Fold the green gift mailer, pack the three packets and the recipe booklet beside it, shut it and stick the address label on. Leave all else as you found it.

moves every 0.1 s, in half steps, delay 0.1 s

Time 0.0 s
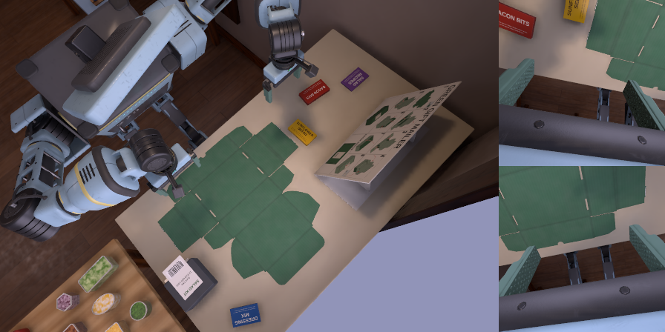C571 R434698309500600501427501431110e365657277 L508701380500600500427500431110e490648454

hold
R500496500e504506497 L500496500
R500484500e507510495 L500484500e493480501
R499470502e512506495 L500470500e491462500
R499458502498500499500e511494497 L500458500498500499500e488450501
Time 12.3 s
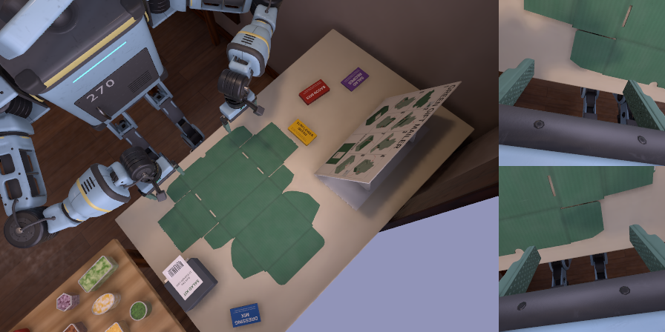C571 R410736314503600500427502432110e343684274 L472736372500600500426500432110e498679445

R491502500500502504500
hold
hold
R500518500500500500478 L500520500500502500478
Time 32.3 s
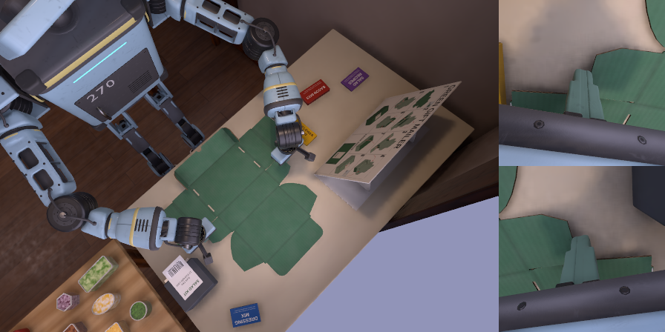C571 R439760272499600499428499430000e365688284 L510760341501600500427501431000e492687415

R515464514 L485464486
R513472514 L486474488
R499500502 L500500500
R484530487 L515530514
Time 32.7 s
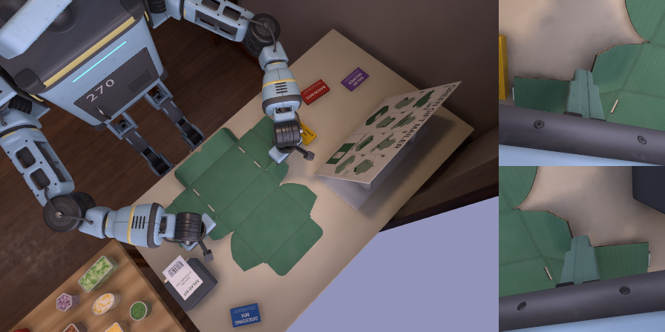C571 R441753274499600499429499430000e366685284 L508752339501600500427501431000e493684414

R481548484 L518548518
R489546487 L511548513
R494530495 L505530507
hold
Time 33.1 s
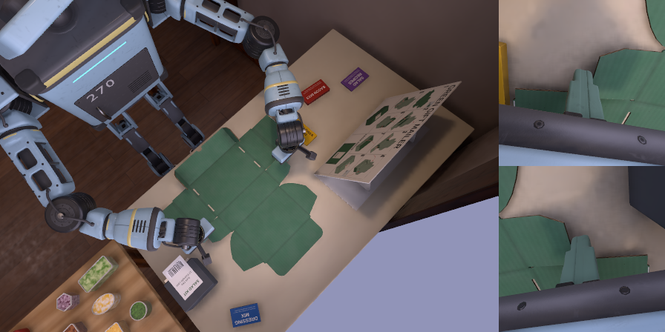C571 R438761272500600500429500430000e364689284 L511761342500600500427500431000e492687415

hold
hold
R504500505501500498500 L495502493499500502500
R512498511503500495500 L490498484496498503500
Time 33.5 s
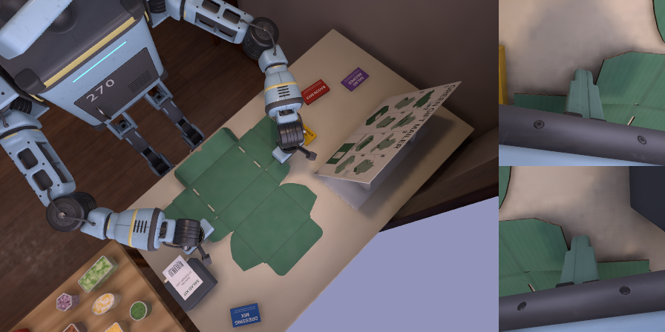C571 R438762271500600500429500430000e364690285 L511762342500600500427500431000e492688415

R516482513509500491500 L487480482491498509500
R519462516514500485500e485488486 L483460480486500515500
R528452528518500482500 L472450472482500518500
R539452538517500484500 L463452463483500516500
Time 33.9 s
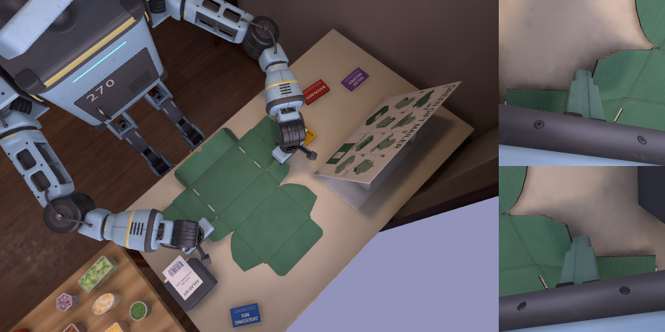C571 R440758273506600506429508431000e362689283 L509758339494600494428491431000e492687416

R546462546511500488500 L453462456489500512500e500490487
R550476551505500494500 L450474452e497490471
R550490548 L453488451
R548504547 L453506456499500502500
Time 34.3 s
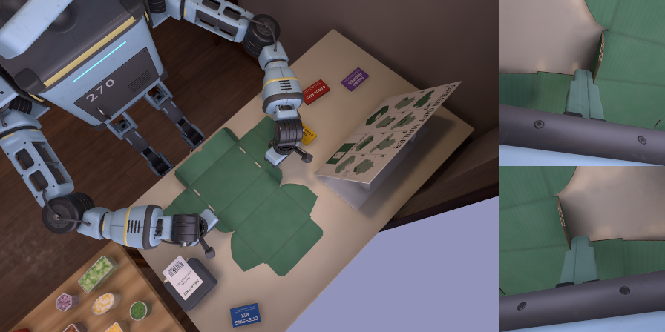C571 R449749282515598514430520432000e365687284 L500749331486598486429480432000e492685414

R545520543 L455522457
R541536539 L459538461
R532550530 L468550470
R523554521 L477554479
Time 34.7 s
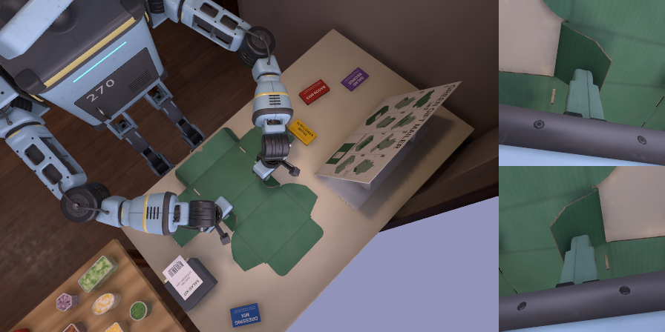C571 R459753292515598514430521432000e375689292 L490753321485598485429479432000e488688405

R512538511 L488538489
R504516505 L496514495
L498508499
hold
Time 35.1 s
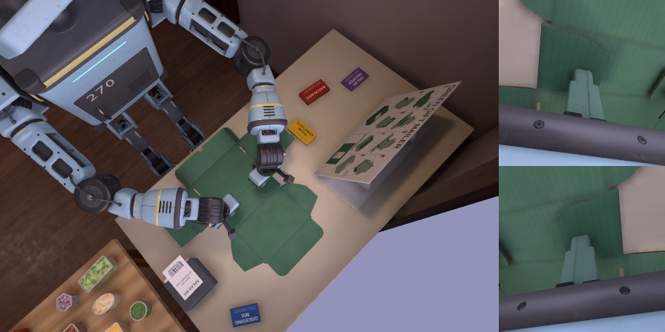C571 R462760295515598514429520432000e379691297 L487760318485598485430479432000e484692402

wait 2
R501508503
R499500502 L498502499
R496464498495500504500e499476484 L503466504505500496500
R492430494491496509513 L512430504510500489500
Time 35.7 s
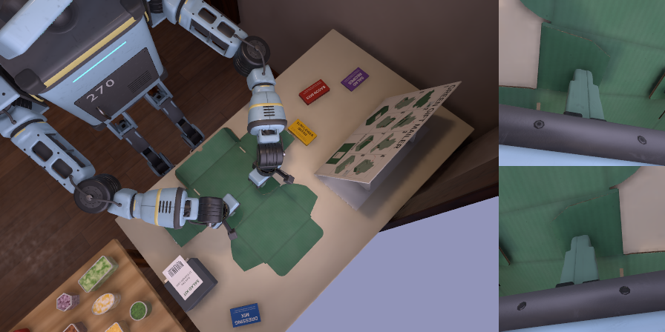C571 R462760295514598514429520432000e379692297 L487760318485598486429480432000e484692402

R490440506491480504500 L534444486510500489500
R486486527495462497500 L550492469511502492500
R486506536496452494514 L560516466511502492500
R486506540495444493500 L569522488511500488500
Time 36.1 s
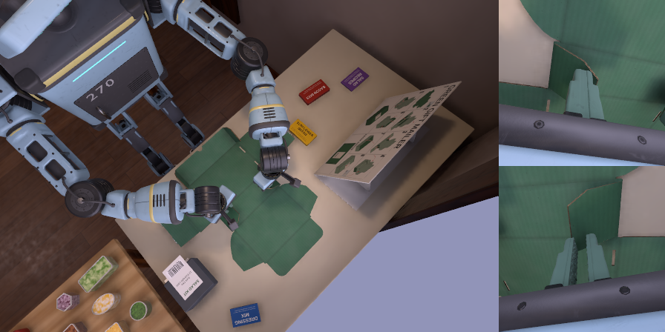C571 R459751298511599510444514418020e377687293 L496752314493600494428491431000e483685395

R484504548493436492514 L567528514511500488500
R484506553494432490500e484502487 L544518516506500492500
R485506551494432490513
R483506550493432492500
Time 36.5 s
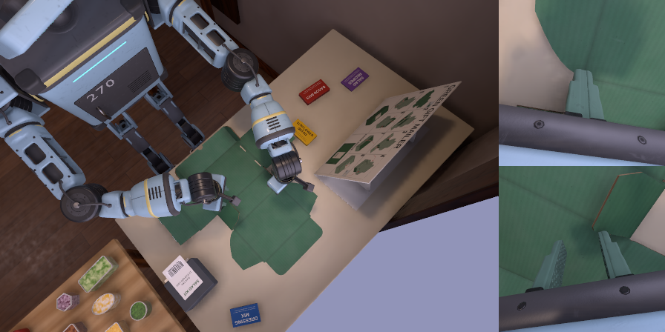C571 R456752309514599510491512401048e373688290 L507755315499600500428499431000e476684384

R481506551495432493514
R482506552496434491500
R483508550494434490511
R485510546493438492500
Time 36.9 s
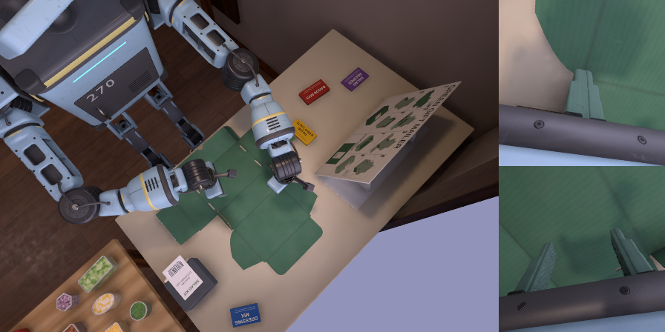C571 R452753320515598513541506409075e371689289 L507755315500600500428499431000e476684384

R486516540495446493500e502500501
R491534527497466496500
R495546511501486498500
R498544504
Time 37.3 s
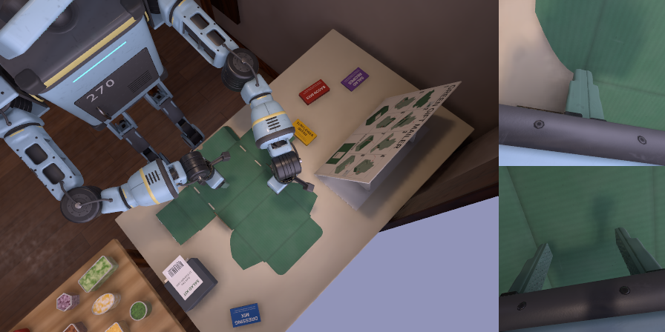C571 R450759327515598514569500428078e371690290 L507755315500600500428499431000e476684385

R500532500500500500500
R500524500
hold
hold
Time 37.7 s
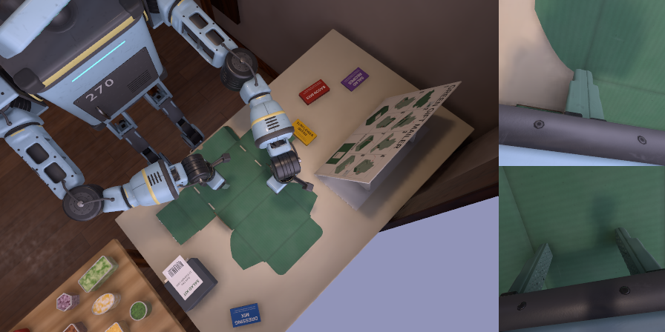C571 R449762327515598515570500428079e371693291 L506755316500600500428500431000e476684384

hold
hold
hold
L506500496
hold
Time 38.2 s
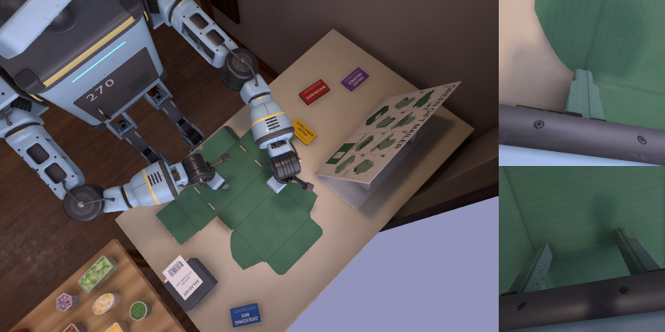C571 R449762327515598515570500428079e371693291 L507756316500600500428500431000e476684384

hold
L504502497
hold
hold
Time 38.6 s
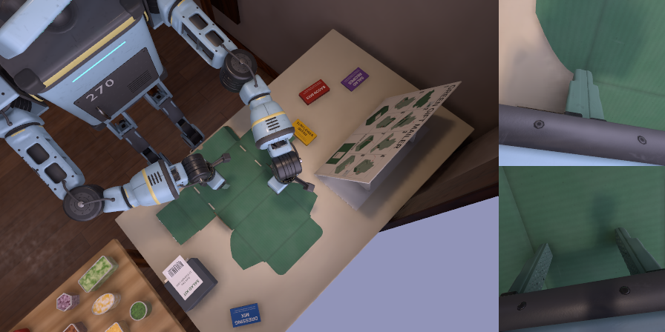C571 R449762327515598515570500428079e371693291 L507756315500600500428500431000e475684383

L500502504500502500500
L497504514500504500500
L495490518497504496500e541496548
L492464516494502495500
